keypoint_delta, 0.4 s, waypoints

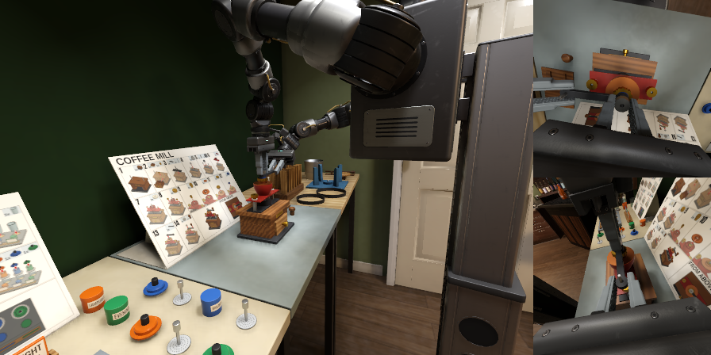R 20 162 944, -38 46 -80, -90 0 43, 19. L -21 145 858, 0 100 0, -51 0 -86, 24. Base. Camera 1227, -1 19 98, 100 4 0

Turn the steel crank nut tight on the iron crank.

R500500501496500501505500497 L501500501498501484501501516 B500500500
